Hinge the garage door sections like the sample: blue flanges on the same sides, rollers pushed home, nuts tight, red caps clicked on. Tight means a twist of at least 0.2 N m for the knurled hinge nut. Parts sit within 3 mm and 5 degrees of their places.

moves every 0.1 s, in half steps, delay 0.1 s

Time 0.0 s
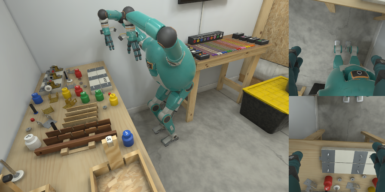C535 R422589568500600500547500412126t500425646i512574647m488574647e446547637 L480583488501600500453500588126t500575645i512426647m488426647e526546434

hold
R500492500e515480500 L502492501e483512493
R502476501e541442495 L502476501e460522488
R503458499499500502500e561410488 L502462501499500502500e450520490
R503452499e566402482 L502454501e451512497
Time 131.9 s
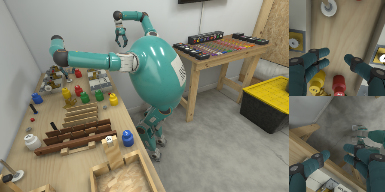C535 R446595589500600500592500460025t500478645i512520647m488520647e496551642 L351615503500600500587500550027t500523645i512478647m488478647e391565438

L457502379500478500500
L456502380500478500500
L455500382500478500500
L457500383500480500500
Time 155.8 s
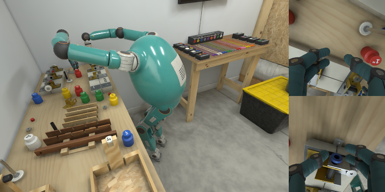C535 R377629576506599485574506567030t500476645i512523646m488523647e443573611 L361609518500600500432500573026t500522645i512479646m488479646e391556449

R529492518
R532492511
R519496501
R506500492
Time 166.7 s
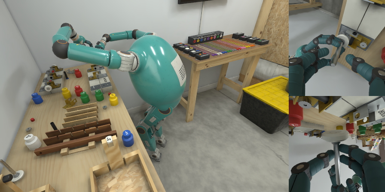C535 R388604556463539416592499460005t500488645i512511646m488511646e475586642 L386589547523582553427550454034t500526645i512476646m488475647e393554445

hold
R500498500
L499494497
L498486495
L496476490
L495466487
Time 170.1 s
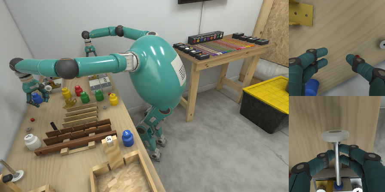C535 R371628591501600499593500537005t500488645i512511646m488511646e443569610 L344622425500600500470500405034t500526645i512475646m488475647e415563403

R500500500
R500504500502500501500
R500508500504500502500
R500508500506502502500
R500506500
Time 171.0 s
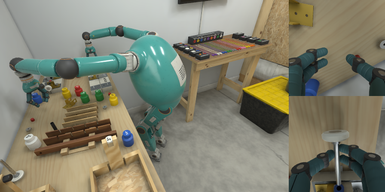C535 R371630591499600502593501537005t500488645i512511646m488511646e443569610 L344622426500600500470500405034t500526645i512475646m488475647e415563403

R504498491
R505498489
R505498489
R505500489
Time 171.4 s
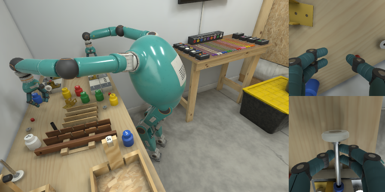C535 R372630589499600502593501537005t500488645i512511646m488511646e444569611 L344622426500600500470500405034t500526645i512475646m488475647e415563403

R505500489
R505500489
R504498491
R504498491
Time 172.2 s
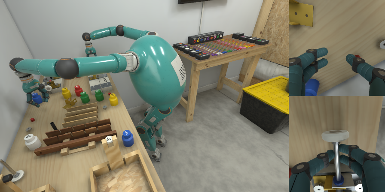C535 R374630584499600502593501537005t500488645i512511646m488511646e444568611 L344622426500600500470500405034t500526645i512475646m488475647e415563403

R505500489
R505500489
R504498491
R504498491
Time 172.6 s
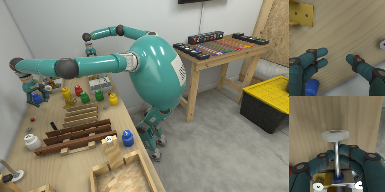C535 R375630582499600502593501537005t500488645i512511646m488511646e444568611 L344622426500600500470500405034t500526645i512475646m488475647e415563403

R505500489
R505500489
R505498489
R505498489
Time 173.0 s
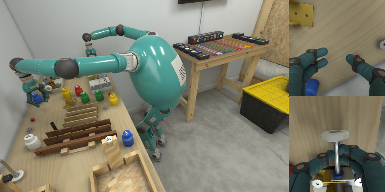C535 R376630579499600502593501537005t500488645i512511646m488511646e444568610 L344622426500600500470500405034t500526645i512475646m488475647e415563403

R505500489
R505500489
R505500489
R504498491
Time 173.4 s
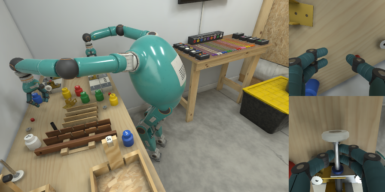C535 R377630577499600502593501537005t500488645i512511646m488511646e444568610 L344622426500600500470500405034t500526645i512475646m488475647e415563403

R502498494
hold
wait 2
Rt500508497i500493498m500493498
Rt500501500i500499500m500499500
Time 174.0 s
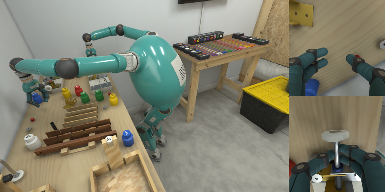C535 R377630577499600501593501537006t500488645i512511647m488511646e444567610 L344622426500600500470500405034t500526645i512475646m488475647e415563403

Rt500499500i500501500m500502500
Rt500497500i500503500m500503500
Rt500497499i500504499m500504499
Rt500495500i500506500m500505500
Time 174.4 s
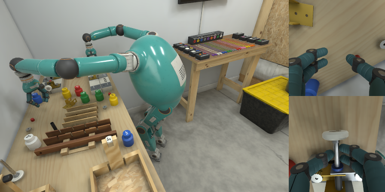C535 R377630577499600502593501537011t500485646i512513647m488514647e444567610 L344622426500600500470500405034t500526645i512475646m488475647e415563403

Rt500496500
Ri500503500
hold
hold
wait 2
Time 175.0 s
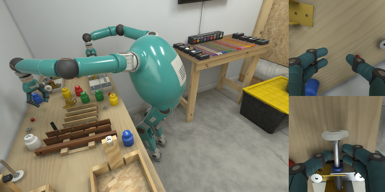C535 R377630577499600502593501537019t500481646i512518647m488517647e444567610 L344622426500600500470500405034t500526645i512475646m488475647e415563403

R500492500
R500478500
R498462504
R496452509
R487460527
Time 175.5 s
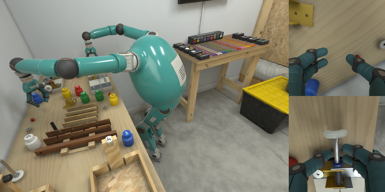C535 R376623577499600501593501537019t500481646i512518647m488517647e444564610 L344622426500600500470500405034t500526645i512475646m488475647e415563403

R472476547
R460492559
R456506560
R464522546
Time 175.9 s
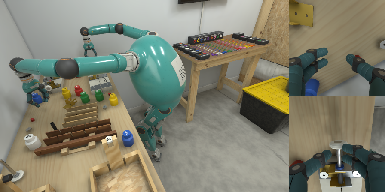C535 R369620589499600501593501537019t500481646i512518647m488517647e442565606 L344622426500600500470500405034t500526645i512475646m488475647e415563403

R479540519
R491546501502500501500
R498538495
R504524484
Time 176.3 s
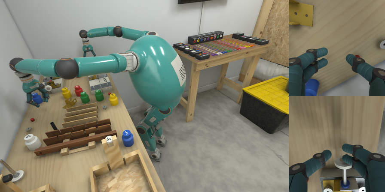C535 R366628591499600502593500537019t500481646i512518647m488517647e440570604 L344622426500600500470500405034t500526645i512475646m488475647e415563403

R511512472
R514502465
R516498461
R515500463
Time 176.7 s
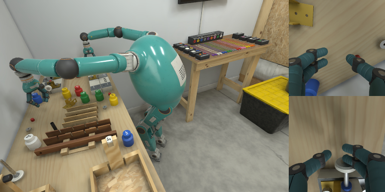C535 R369630584498600502593501537019t500481646i512518647m488518647e441570606 L344622426500600500470500405034t500526645i512475646m488475647e415563403

R513500469
R511500474m500501500
R508500480
R505502487
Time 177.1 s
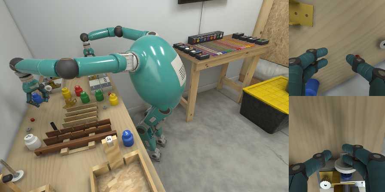C535 R371630578499600502593501537020t500481646i512518647m488518647e441569606 L344622426500600500470500405034t500526645i512475646m488475647e415563403

R502500494
hold
hold
L493506469500486500500
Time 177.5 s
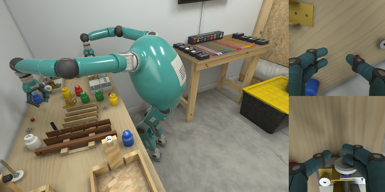C535 R372630578499600502593501537020t500481646i512518647m488519647e441569606 L344622426500600500470500405034t500526645i512475646m488475647e415563403

Rm500499500 L485512436500472500500
L480516412500462500500
L478518402498456499500e492506508
L478518402497456501500e484506513
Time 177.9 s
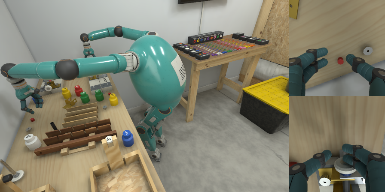C535 R372630578499600502593501537020t500481646i512518647m488518647e441569606 L340625408501600500496500400034t500526645i512475646m488475647e414564403

L479516409499460502500
L484522424499466502500
L487526447498476499500
L494518474498488499500
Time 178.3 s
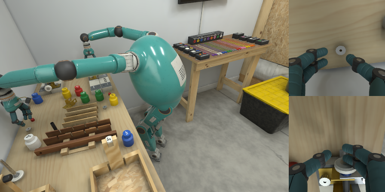C535 R372630578499600502593501537020t500481646i512518647m488518647e441569606 L336630392501600500522500402034t500526645i512475646m488475647e409568407

Rm500499499 L499506491
hold
hold
hold
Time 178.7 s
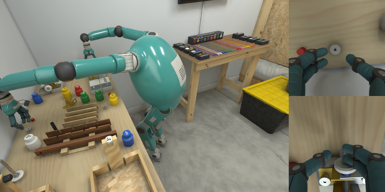C535 R372630578499600502593501537019t500481646i512518647m488518646e441569606 L336630391500600500523499403034t500526645i512475646m488475647e409568407

L498514504
L500530504
L500536504
Rm500500501 L501532503502500501500
L501528503
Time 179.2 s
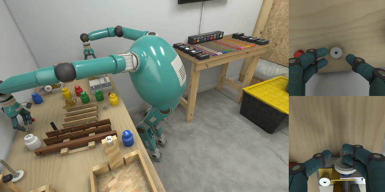C535 R372630578499600502593501537020t500481646i512518647m488518646e441569606 L336637392500600500522500403034t500526645i512475646m488475647e409570407

L500524500
L500516500
hold
hold
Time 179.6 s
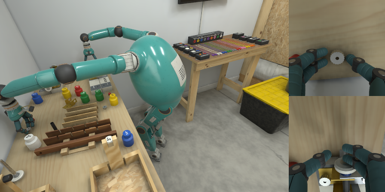C535 R372630578499600502593501537020t500481646i512518647m488518647e441569606 L336641392500600500522500403034t500526645i512475646m488475647e408571407

hold
Lt500496500i500503500m500504500
Lt500489500i500511500m500511500
Lt500497500i500502500m500502500
Rm500499499 Lt500498500i500502500m500502500
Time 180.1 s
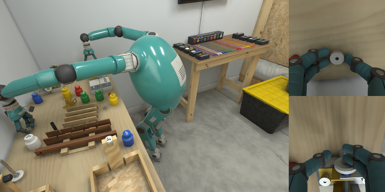C535 R372630578499600502593501537020t500481646i512518647m488518647e441569606 L336641392500600500522500403022t500520646i512481646m488481647e408571407

Lt500499500i500505500m500505500
Lt500499500i500504500m500505500
Lt500501500i500505500m500505500
Lt500497499i500500499m500501499
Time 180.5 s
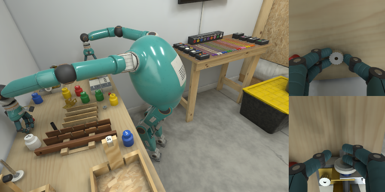C535 R372630578499600502593501537019t500481646i512518647m488518646e441569606 L336640392500600500522500403020t500521646i512484647m488484647e408571407

Lt500492497i500503498m500503498
Lt500488496i500505498m500506497
L501494503t500489496i500507498m500508497
L508470516500502500500
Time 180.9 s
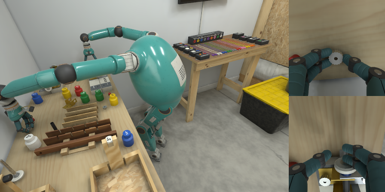C535 R372630578499600502593501537020t500481646i512518647m488518646e441569606 L336640392500600500522500403017t500517645i512483646m488483646e409571407

Rm500500501 L518446535500508500500
L534446564500516500500
L547460591500520500500
L554470605500524500500
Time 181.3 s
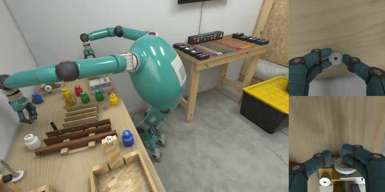C535 R372630578499600502593501537020t500481646i512518647m488518647e441569606 L344629408499600500510500401017t500517645i512483646m488484646e417565400

L557474608500526500500
L558476611501526498500
Rm500500499 L558476612503524499500
L558476612503524499500
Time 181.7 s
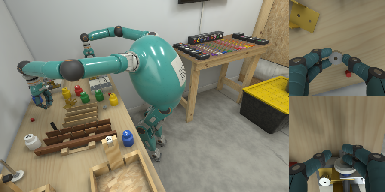C535 R372630578499600502593501537020t500481646i512518647m488518647e441569606 L357624432499600500492499400017t500517645i512483646m488484646e423562397

L558476611501526498500
L559476613501526498500
L559474613501526498500e479488519
L558474611501526498500
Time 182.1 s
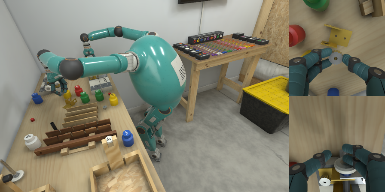C535 R371630578499600502593501537020t500481646i512518647m488518646e441569606 L370618456499600499472499404017t500517645i512483646m488484646e421561399

L557474610501526498500
L558478611501524498500
L558474611503524499500
L558474611503526499500
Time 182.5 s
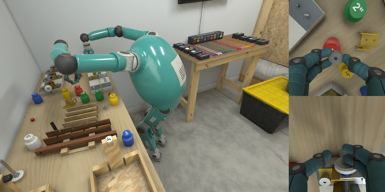C535 R372630578499600502593501537020t500481646i512518647m488518646e441569606 L381613477499600500457499410017t500517645i512483646m488484646e412558408

L557476610501526498500e449476572
Rm500499501 L558474611501526498500e451472583
L558474611500524500500e455472589
L558476611500524500500e459474600
